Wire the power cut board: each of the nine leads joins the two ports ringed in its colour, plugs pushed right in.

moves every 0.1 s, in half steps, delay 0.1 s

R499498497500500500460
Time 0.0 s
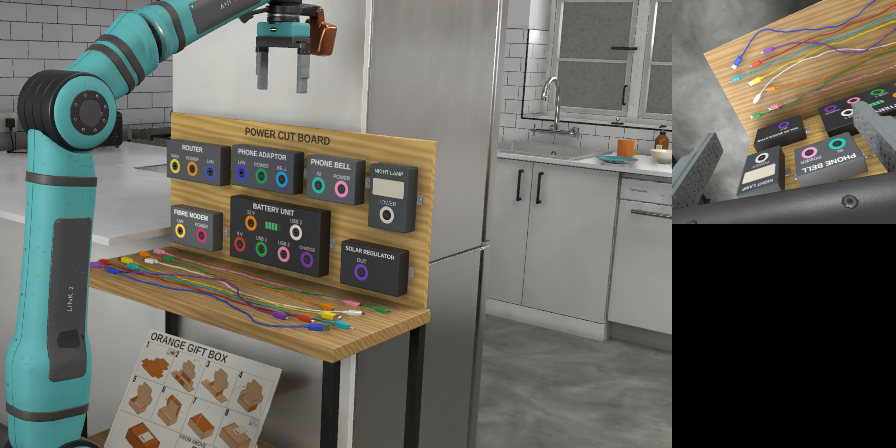C512 R475526681500600500431500572110

R494504504501498498460
R488514512503492497460
R475532529508484492460
R464550546513476490466
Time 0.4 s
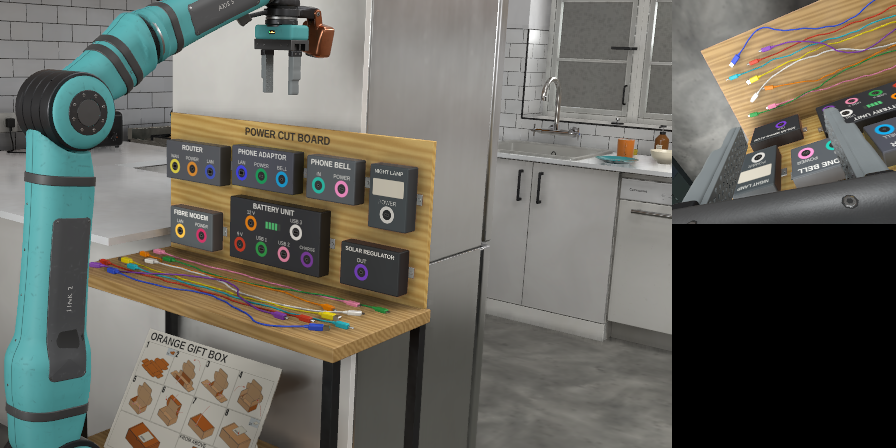C512 R474528683502600502428500569045

R452568558516472487500
R446576566518468488500
R446578568518466488500
R445580570520464489500
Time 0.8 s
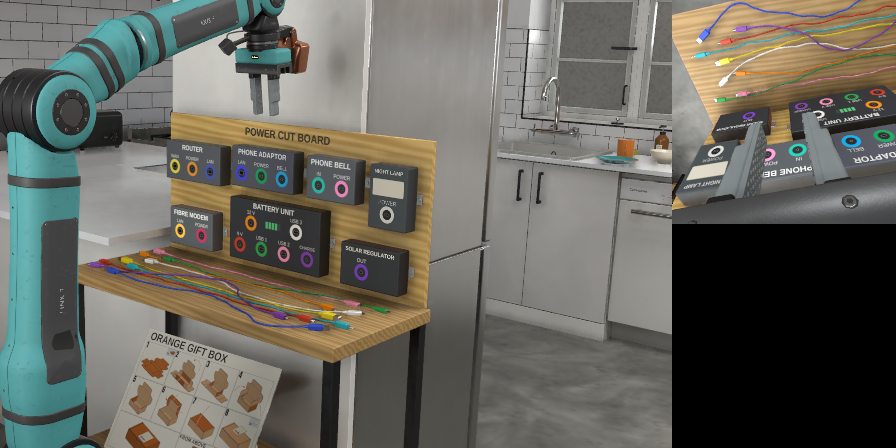C512 R465542695508599512416500554032

R443580569522464490500
R441580569521464491500
R441578569523466492500
R442578571522466494500
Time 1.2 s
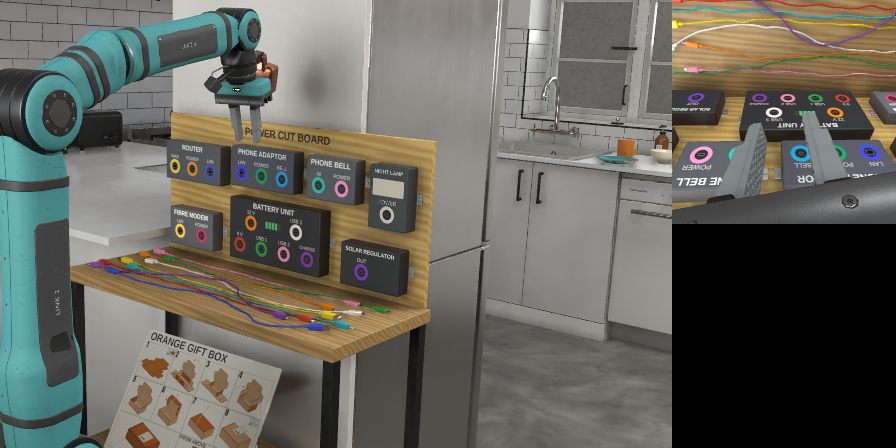C512 R454557708510596526406501533032

R442578571521466496500
R441578569521466496500
R441578569522466498500
R440576566522466498500
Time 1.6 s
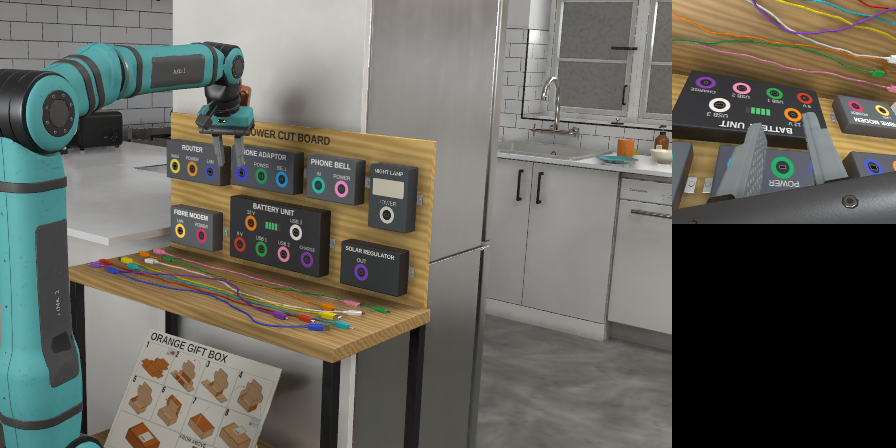C512 R444572721505591540401501512032

R441576569522464500500
R441578569522464500500
R441578569523466503500
R443578569523466503500
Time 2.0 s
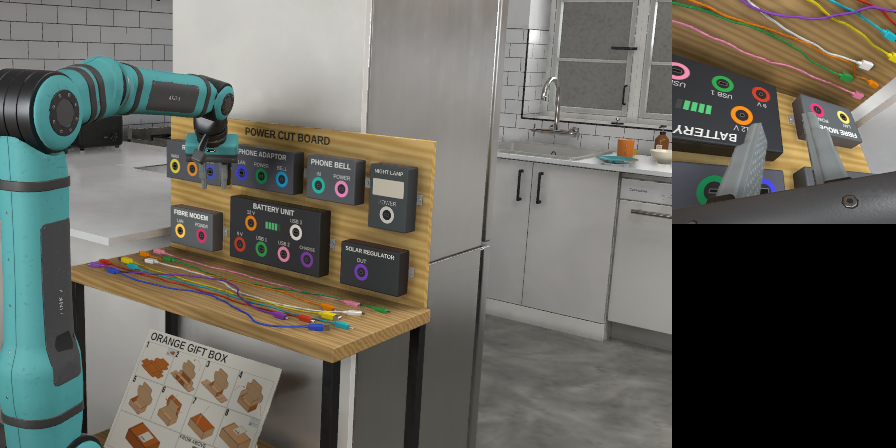C512 R433587734495585552401501490032

R443578569522466505500
R443578569521466507500
R445578570521466507500
R446578568520466508500
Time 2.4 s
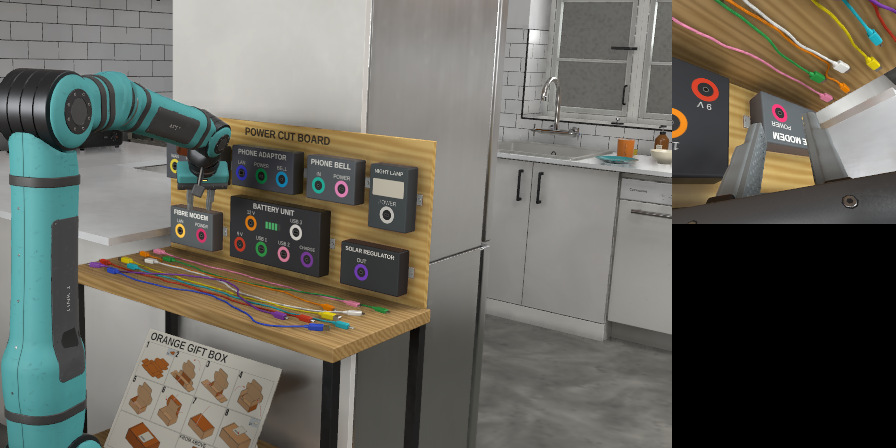C512 R423602747481578560405500469032

R447578571518466508500
R447578571518466510500
R449574570518466510500
R453570565517468511500
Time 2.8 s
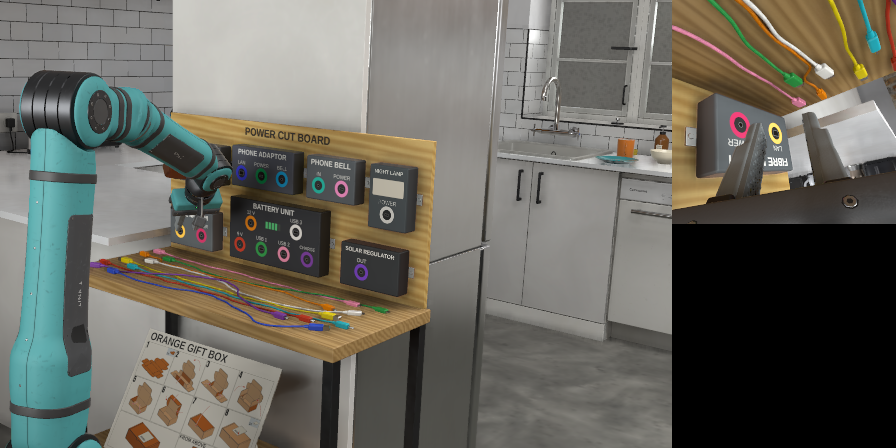C512 R414615759466570562412500452032

R462558556513472510500
R472544542510480508500
R484524524507488505500
R492508508
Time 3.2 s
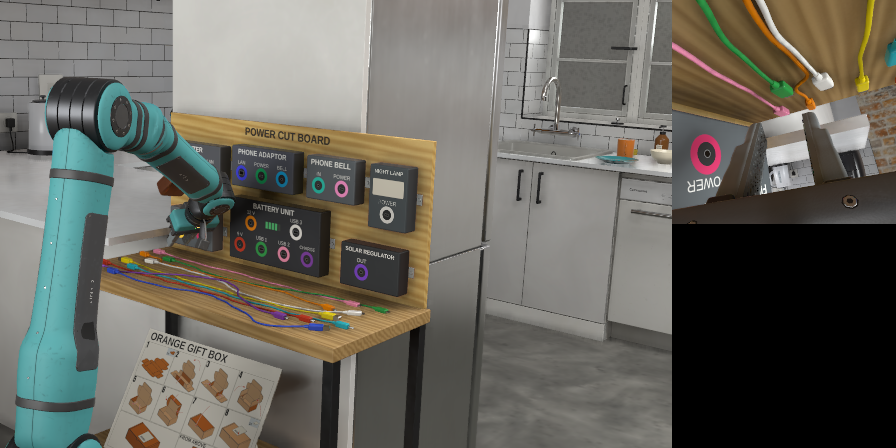C512 R407626770452563561422500438032

R498498499502498501500
hold
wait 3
R500496496
R500494496
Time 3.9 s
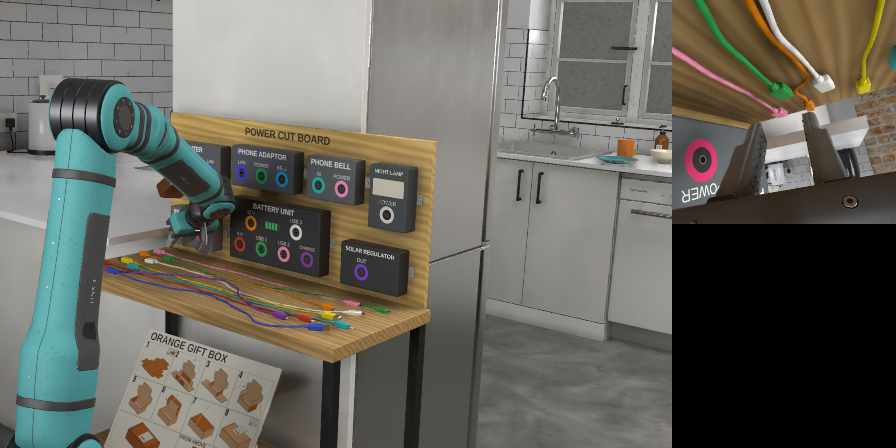C512 R407626770451563561422500437032

hold
hold
hold
R497496503502490501496
R494498510503480503500
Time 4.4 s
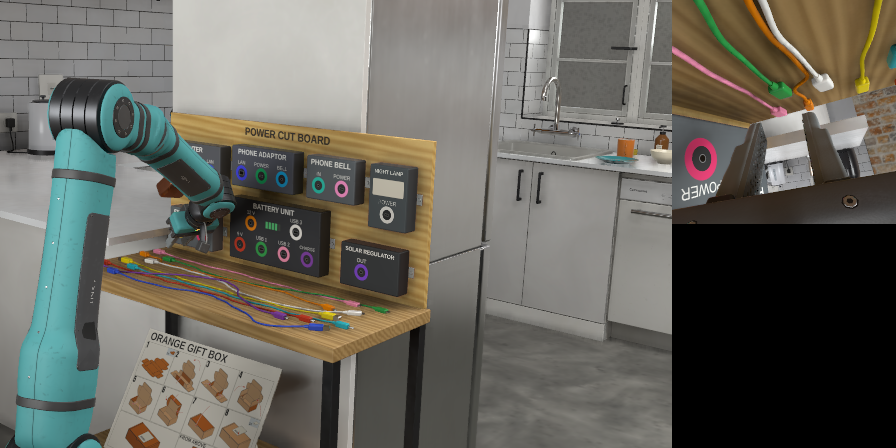C512 R407626770451563561422500437032

R488502519505468504500
R483508525504464506500
R478526528504472506500
R476544527504484506500
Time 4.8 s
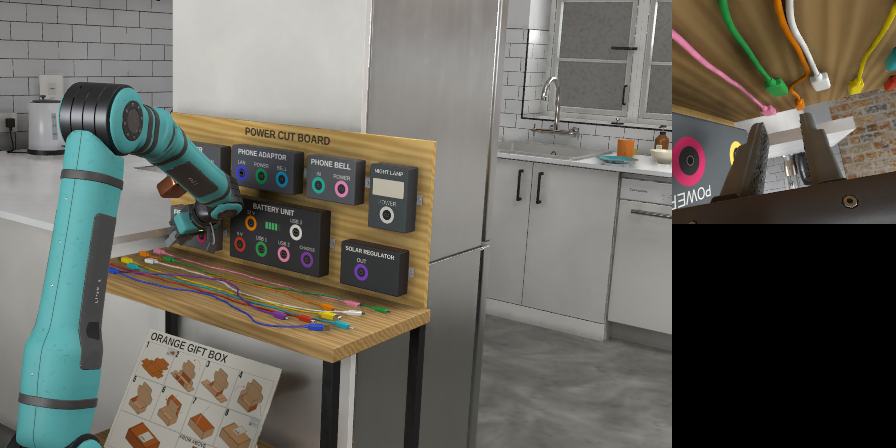C512 R404627774439560551436500423028

R480550518505494504500
R488542508
R496524500
hold
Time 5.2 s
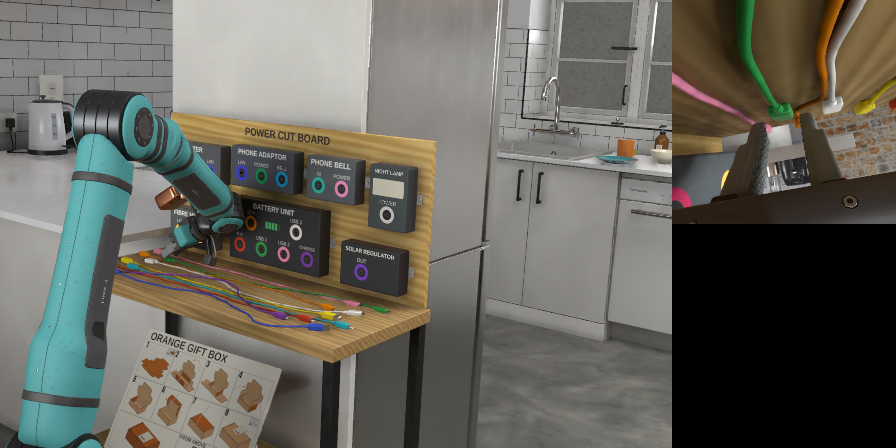C512 R401636777435557550440500420028

hold
hold
R499498497500500500472
hold
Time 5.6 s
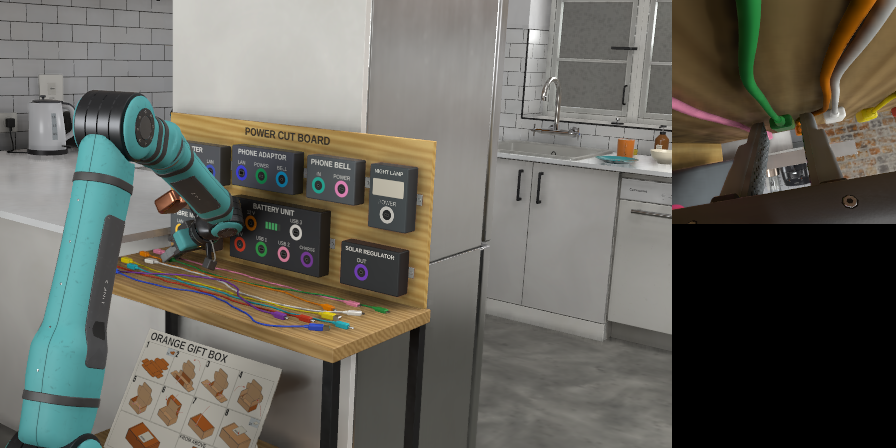C512 R401637777435557550440500420026

hold
hold
R496490500
R488476502
R477452503500502500500
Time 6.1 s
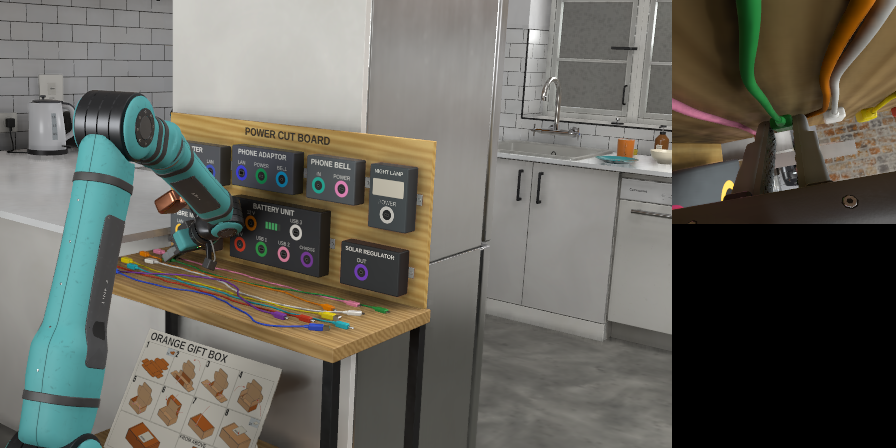C512 R401636777435557550439500420016

R467430501498508499500
R469420496499520497500
R482428486498532495500
R498446478496540494500
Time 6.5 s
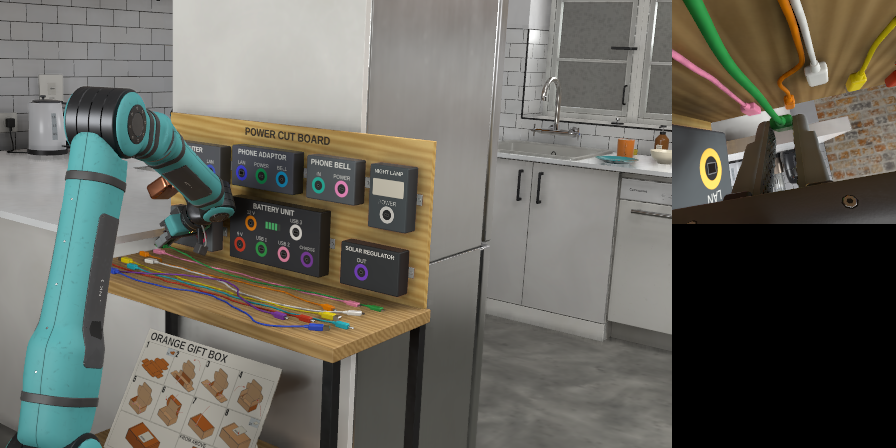C512 R395625778439559554434500425016

R511462474495542496500
R518474473495544496500
R521478470493544495500
R525480467493544495500
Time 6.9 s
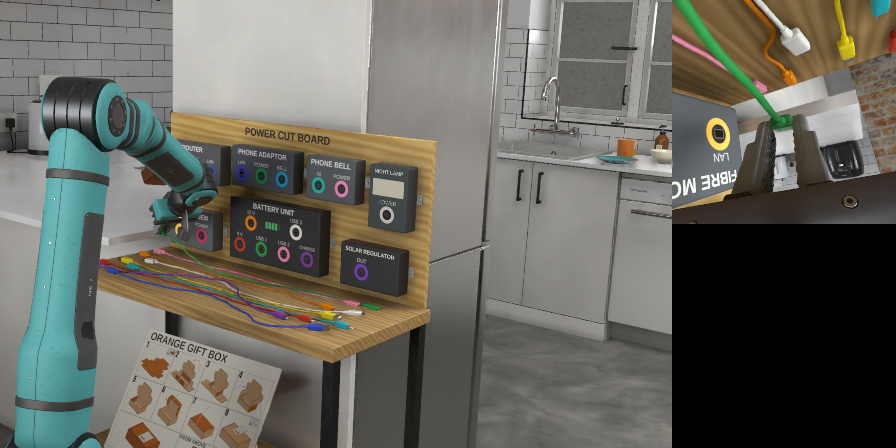C512 R397618773457562566416500446016

R527482466493544495500
R530486465494544498500
R533488462494544498500
R537492459494544498500
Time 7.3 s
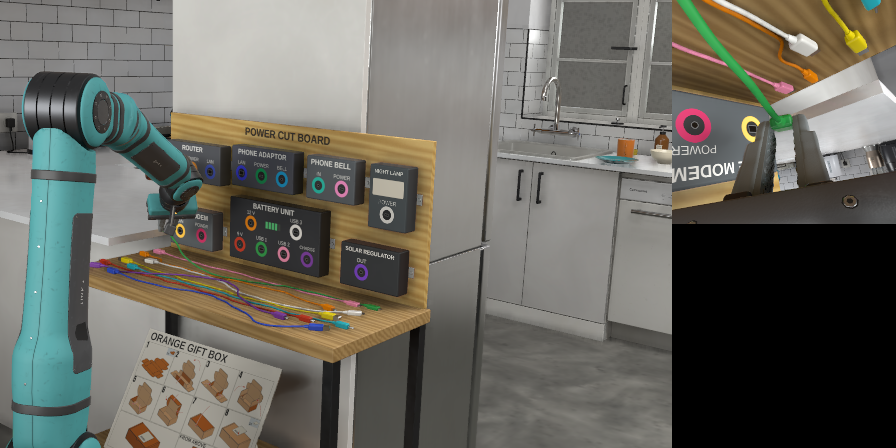C512 R402616767478566572404500471016

R541494459494544498500
R544498456494544500500
R554502453496544500500
R562506450498544499500
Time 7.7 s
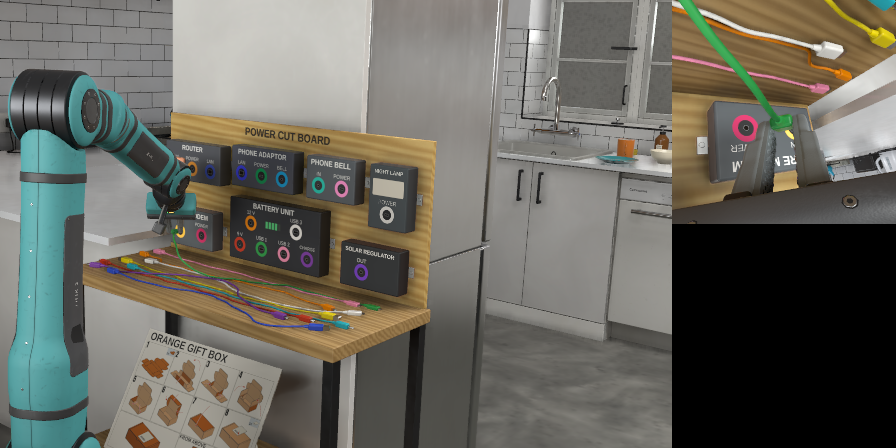C512 R410615760499569573400499498016

R572508452501544498500
R578508452503544497500
R585510453507542499500
R588512454510542498500
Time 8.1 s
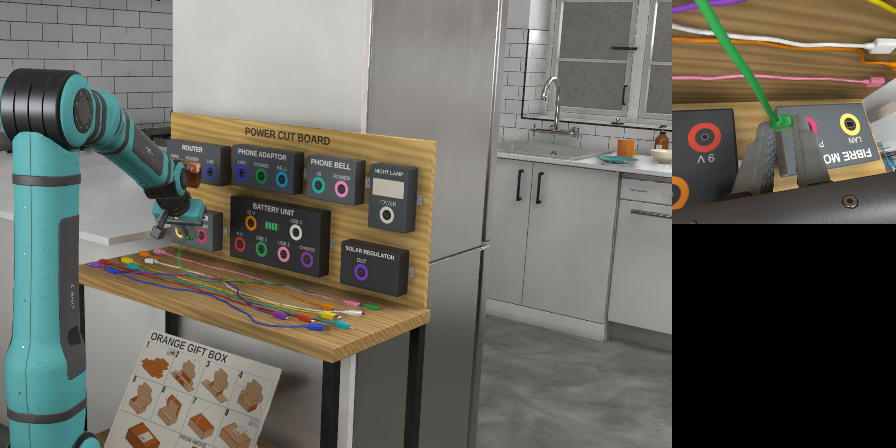C512 R423617751519568571403500526016

R590514455510540496500
R592514456509538493500
R594512457512538492500
R585512462512534492500
